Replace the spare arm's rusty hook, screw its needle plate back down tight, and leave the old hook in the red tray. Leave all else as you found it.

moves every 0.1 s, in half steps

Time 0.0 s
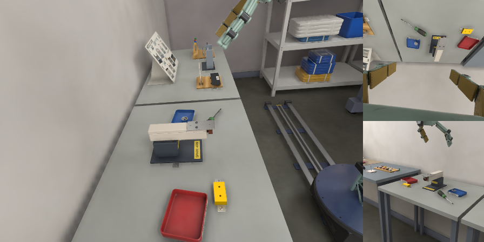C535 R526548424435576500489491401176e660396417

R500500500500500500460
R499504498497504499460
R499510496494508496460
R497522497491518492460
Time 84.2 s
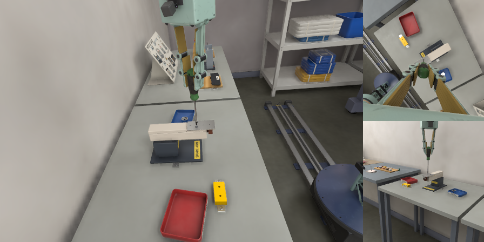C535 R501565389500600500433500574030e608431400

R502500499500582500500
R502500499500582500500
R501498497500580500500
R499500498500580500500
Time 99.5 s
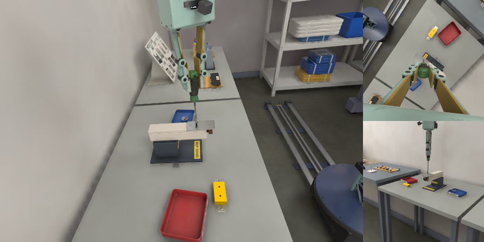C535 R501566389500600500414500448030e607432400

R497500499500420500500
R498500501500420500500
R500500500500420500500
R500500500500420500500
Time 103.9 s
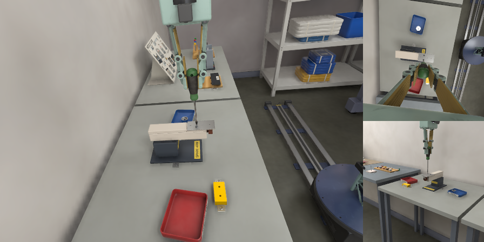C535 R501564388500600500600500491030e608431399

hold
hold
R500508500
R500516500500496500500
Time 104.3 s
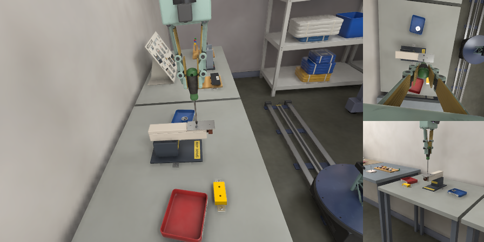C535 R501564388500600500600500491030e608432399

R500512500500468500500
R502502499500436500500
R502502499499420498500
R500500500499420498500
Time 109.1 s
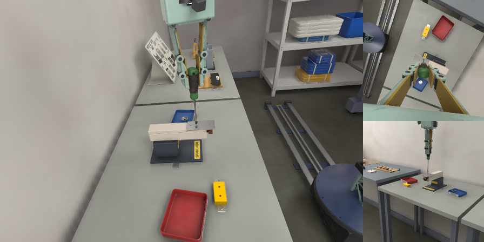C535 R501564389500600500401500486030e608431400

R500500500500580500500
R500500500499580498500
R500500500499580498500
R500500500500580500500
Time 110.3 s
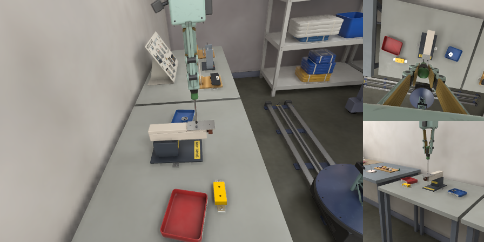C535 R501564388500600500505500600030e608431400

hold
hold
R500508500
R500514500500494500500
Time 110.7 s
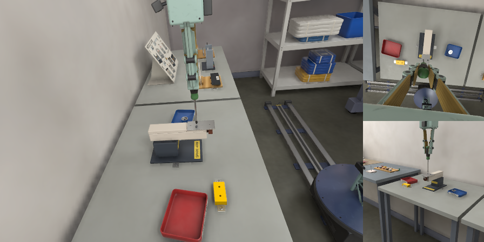C535 R501564389500600500509500600030e608431400

R500512500500468500500
R500502500500438500500
R501498502500422500500
R500500500500420500500
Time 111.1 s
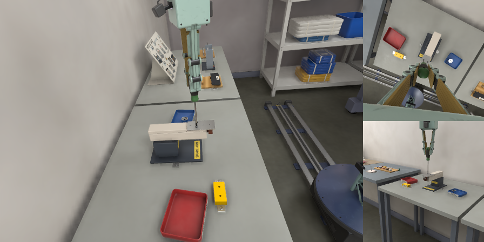C535 R501566389500600500471500596030e608432400

R500500500500420500500
R500498500500420500500
R500498500500420500500
R501500502500420500500
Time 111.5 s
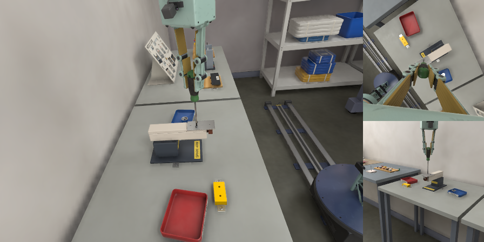C535 R501566389500600500422500562030e608432400

R501500502500422500500
R498500501500422500500
R498498501500420500500
R500498500500420500500
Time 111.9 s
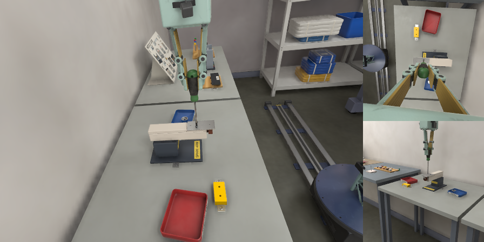C535 R501566389500600500400500507030e607432400

R500498500500420500500
R500498500500420500500
R498500501500420500500
R497500499500420500500
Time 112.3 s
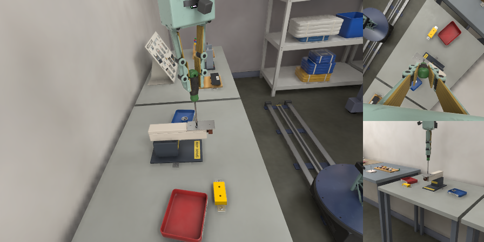C535 R501566389501600500410501456030e607432400

R499500498500420500500
R500498500500420500500
R500498500498420501500
R500498500498420501500
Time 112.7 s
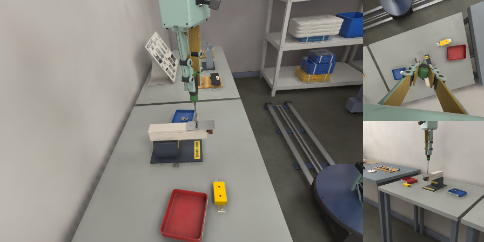C535 R501566389500600500458500409030e607432400

R500500500500430500500
R500500500500460500500
hold
hold
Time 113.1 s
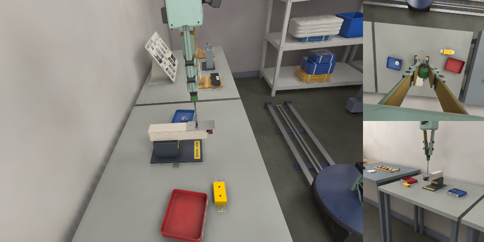C535 R501566389500600500489500401030e607432400

R500490500500500500500
R500484500500504500500
R500486500500532500500
R500496500500564500500
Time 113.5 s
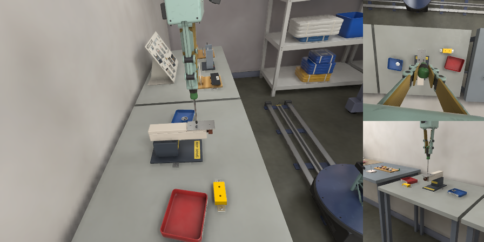C535 R501564389500600500485500401030e608431400

R500500500500580500500
R503500501500580500500
R503498501500580500500
R500500500500580500500
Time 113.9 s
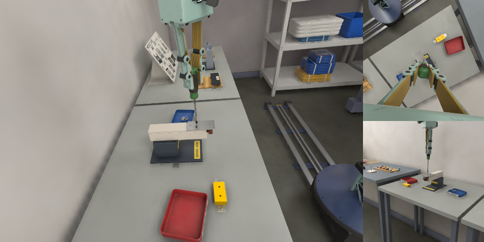C535 R501564389500600500428500431030e608431400

R500500500502580499500
R500500500502580499500
R502498499500580500500
R502498499500582500500
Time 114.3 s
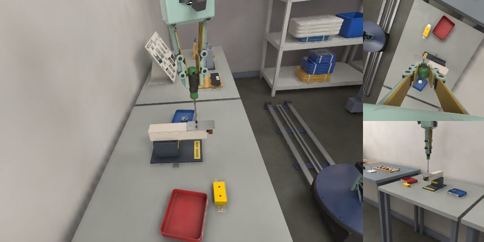C535 R501563389500600500401500484030e608431400

R500500500500582500500
R499500498500580500500
R500500500500580500500
R502500499500582500500
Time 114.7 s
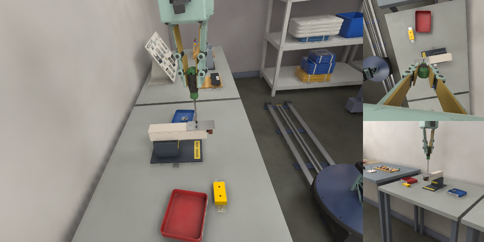C535 R501564389500600500410500544030e608431400

R500500500500582500500
R499498498500580500500
R499498498500580500500
R500500500500582500500
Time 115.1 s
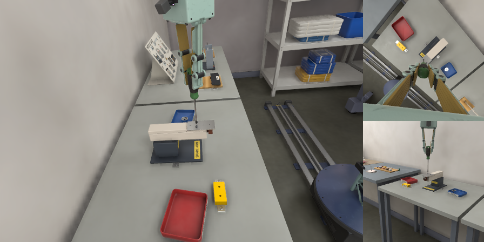C535 R501563388500600500451500587030e608431400

R500500500500582500500
R500500500500580500500
R500500500500580500500
R500500500500582500500
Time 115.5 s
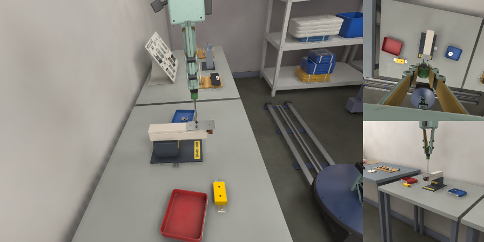C535 R501564389500600500511500599030e608431400

R500500500500582500500
R499498498500580500500
R499498498500580500500
R500498500500580500500
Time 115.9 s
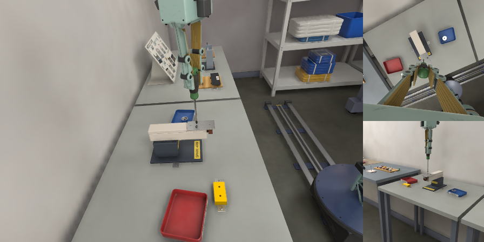C535 R501564388500600500560500580030e608431399

R500500500500582500500
R498500501500582500500
R498500501500582500500
R500500500500580500500
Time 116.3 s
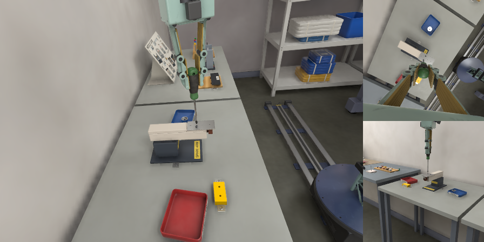C535 R501564388500600500595500531030e608432399

R500498500500570500500
R500498500500540500500
hold
R500500500500502500500
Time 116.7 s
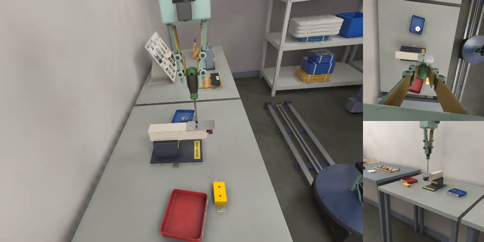C535 R501564388501600500600499491030e608431400

hold
hold
R500508500
R500514500500494500500
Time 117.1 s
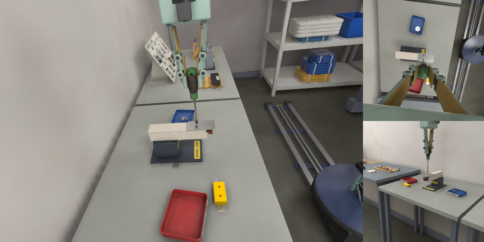C535 R501564388501600500600499490030e608432400

R500512500500466500500
R502502499500436500500
R502498499501422502500
R500498500500420500500
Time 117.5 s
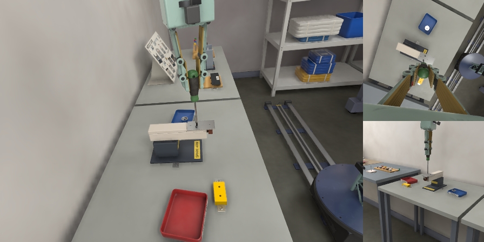C535 R501566388500600500595500530030e608432399

R500498500500420500500
R500500500500420500500
R502500499500420500500
R500500500500420500500
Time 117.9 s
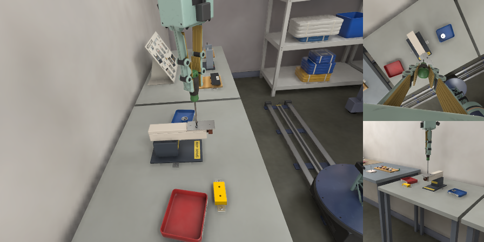C535 R501566388500600500562500579030e608432399

R501500502500420500500
R501498502500420500500
R502498499500418500500
R502500499500418500500
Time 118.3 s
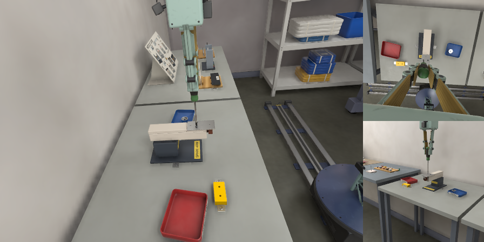C535 R501565388500600500505500600030e608431400

R500500500500418500500
R501500502500420500500
R501500502499420498500
R500500500500420500500
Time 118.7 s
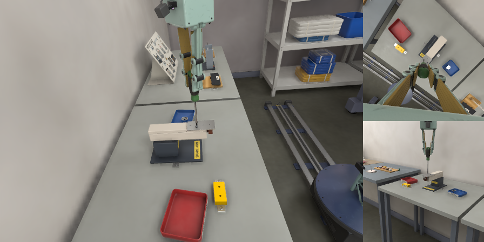C535 R501566389500600500447500585030e608432400

R498498501500420500500
R500498500500418500500
R500500500500418500500
R500500500500418500500
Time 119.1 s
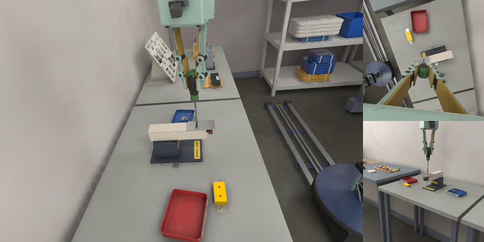C535 R501566389501600500408501539030e607432400

R500498500500420500500
R498498501500420500500
R498500501500418500500
R500500500500418500500
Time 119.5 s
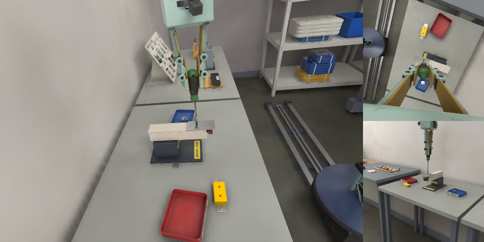C535 R501566389501600500402501479030e607432400

R500498500498420501500
R500498500498418501500
R499498503500418500500
R498500501500420500500
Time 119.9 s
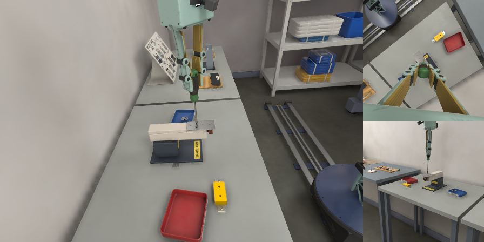C535 R501565389500600500427500432030e607432400

R500500500500420500500
R500500500500418500500
R499498498500428500500
R499498498500460500500
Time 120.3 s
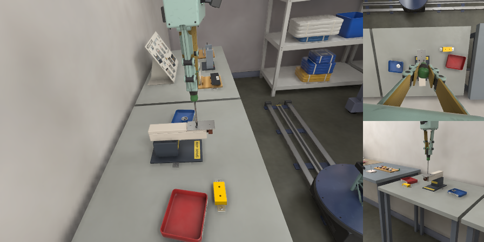C535 R501565389501600500484500401030e607432400

hold
hold
R501490502500500500500
R501482502500504500500
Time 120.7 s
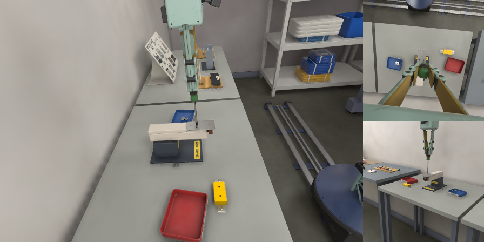C535 R501565389501600500489500401030e607432400

R502486499500532500500
R500496500500564500500
R500502500500580500500
R500500500500582500500
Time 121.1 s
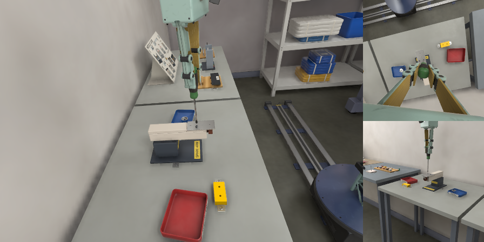C535 R501563389500600500452500412030e608431400

R502500499500580500500
R502500499500580500500
R502498499500580500500
R500498500500580500500
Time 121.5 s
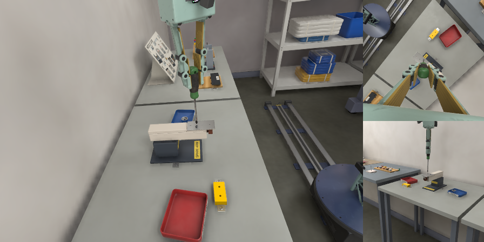C535 R501563389500600500410500456030e608431400

R500500500500580500500
R500500500500580500500
R500500500500582500500
R499498498500582500500
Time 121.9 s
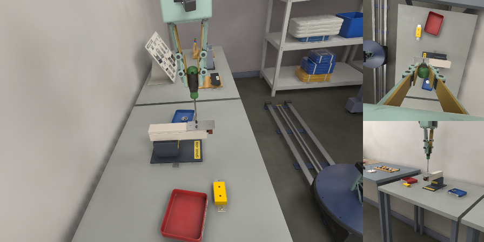C535 R501563389500600500400500507030e609431400

R499500498500580500500
R502500499502580499500
R500500500500582500500
R500498500500582500500
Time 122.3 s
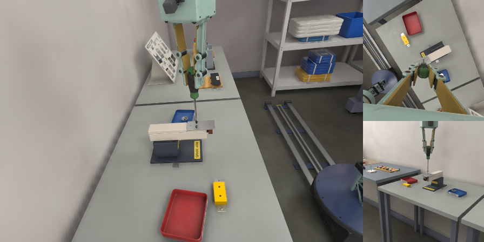C535 R501563388500600500428500569030e609431400

R500498500500582500500
R499500498500580500500
R499500498500580500500
R500500500500580500500
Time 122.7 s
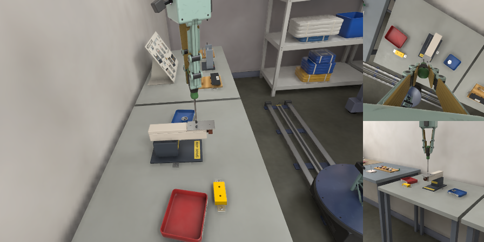C535 R501563388500600500473500596030e608431399

R500500500500582500500
R498500501500582500500
R498500501500580500500
R500498500500580500500
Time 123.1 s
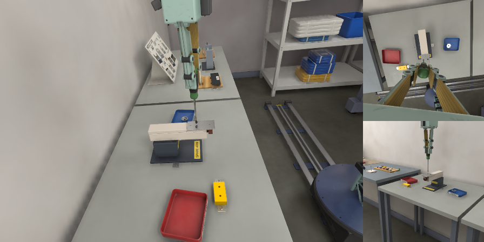C535 R501563388500600500540500592030e608431399

R500498500500582500500
R500498500500582500500
R500500500500582500500
R500500500500580500500
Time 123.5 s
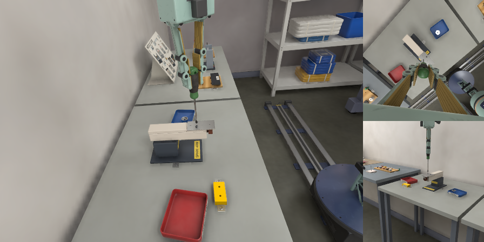C535 R501563388500600500586499552030e608431399

R498500501500580500500
R498500501500582500500
R500500500500572500500
R500498500500540500500
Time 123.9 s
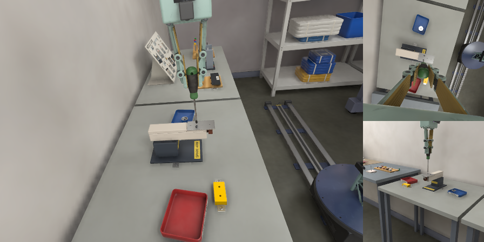C535 R501563388501600500600499496030e608432400

hold
hold
R500500500500500500500
hold
R502502499
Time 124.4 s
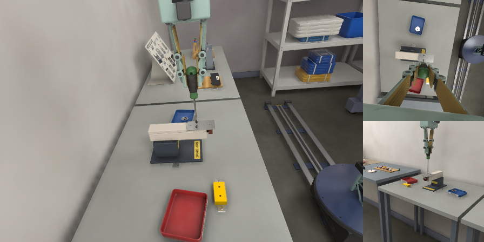C535 R500563388501600500600499490030e608432400

R502510499
R500514500501492502500
R500510500500460500500
R500500500500432500500
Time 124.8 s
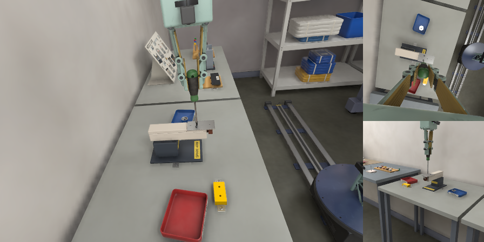C535 R501565388500600500599499510030e607432399

R500498500498422501500
R500498500498420501500
R500498500500420500500
R500498500500420500500
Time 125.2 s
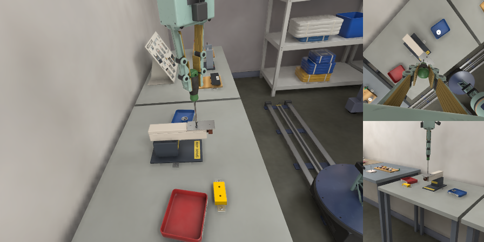C535 R501565388500600500581500559030e608432400

R502500499500420500500
R500500500500420500500
R500500500500418500500
R500500500500418500500
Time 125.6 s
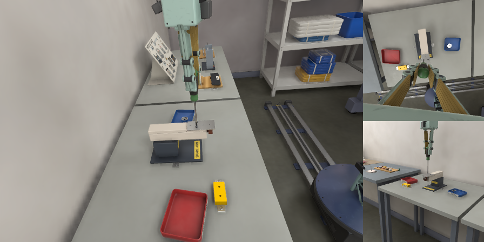C535 R501565388500600500525500597030e607432400

R502500499500418500500
R502498499500418500500
R500498500500420500500
R500498500500420500500
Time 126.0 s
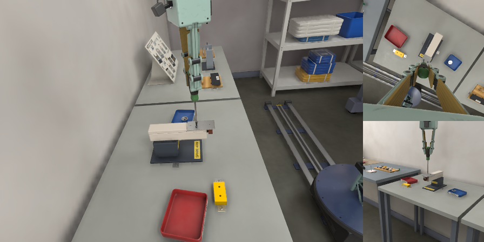C535 R501565388500600500465500594030e608432399

R501500502500418500500
R501500502500418500500
R500500500500420500500
R500498500500420500500
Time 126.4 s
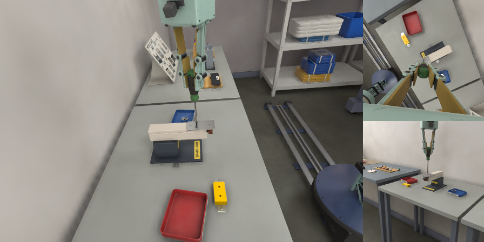C535 R501565388501600500418500557030e608432400

R500498500500420500500
R500498500500418500500
R500500500500418500500
R501500502500420500500
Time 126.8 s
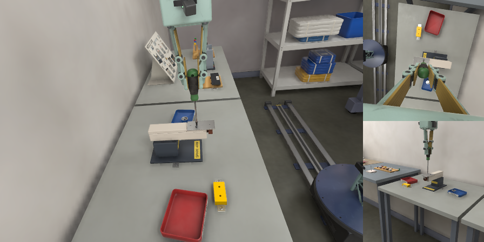C535 R501565389500600500400500499030e608432399

R501500502498420501500
R500500500498418501500
R500498500500418500500
R500498500500420500500
